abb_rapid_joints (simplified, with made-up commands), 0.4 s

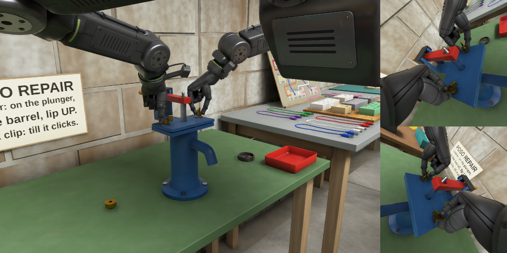R joints 84 33 -104 109 53 -45 44, 490 -9 228, 0 0 -100, 69 72 0, 3, tips 13 28 104, 13 49 105, 6 38 52, -9 36 47, -18 35 42. L joints 83 52 -105 121 44 -50 57, 477 122 228, 0 0 -100, -87 50 0, 0, tips 14 -30 104, 14 -43 105, 6 -38 54, -8 -35 48, -18 -35 44. Torso joints 802. Base. Camera -193 462 414, 81 -52 -27, -55 -84 -2
T_ROB_R: MoveAbsJ [83.8,33.4,-104.0,108.6,53.3,-45.2,44.4], v10, fine, tool0;
T_ROB_R: g_MoveTo 3.0;
T_ROB_R: Set_thumb [13.4,27.8,104.1];
T_ROB_R: Set_index [13.3,48.8,105.1];
T_ROB_R: Set_middle [5.8,38.2,52.4];
T_ROB_R: Set_ring [-8.8,35.9,46.9];
T_ROB_R: Set_little [-18.5,34.9,42.4];
T_ROB_L: MoveAbsJ [83.3,52.2,-105.2,120.8,43.8,-49.9,56.8], v10, fine, tool0;
T_ROB_L: g_MoveTo 0.0;
T_ROB_L: Set_thumb [13.8,-30.4,103.8];
T_ROB_L: Set_index [14.3,-43.4,105.0];
T_ROB_L: Set_middle [5.5,-37.8,53.9];
T_ROB_L: Set_ring [-8.1,-35.4,48.4];
T_ROB_L: Set_little [-17.8,-34.8,43.8];
Set_torso [801.6];
Set_base [0.0,0.0,0.0];

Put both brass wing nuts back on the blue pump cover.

T_ROB_R: g_MoveTo 6.3;
T_ROB_R: Set_thumb [13.2,25.2,104.4];
T_ROB_R: Set_index [13.1,51.5,105.5];
T_ROB_R: Set_middle [5.8,38.2,52.3];
T_ROB_R: Set_ring [-9.0,36.2,46.9];
T_ROB_R: Set_little [-18.2,34.9,42.4];
T_ROB_L: MoveAbsJ [83.3,52.1,-105.2,120.7,43.9,-49.8,56.7], v10, fine, tool0;
T_ROB_L: g_MoveTo 0.9;
T_ROB_L: Set_thumb [13.9,-27.5,104.1];
T_ROB_L: Set_index [13.9,-45.1,105.0];
T_ROB_L: Set_middle [5.5,-36.9,54.9];
T_ROB_L: Set_ring [-8.2,-35.3,48.4];
T_ROB_L: Set_little [-17.6,-34.8,43.9];
Set_base [0.1,-0.2,0.0];
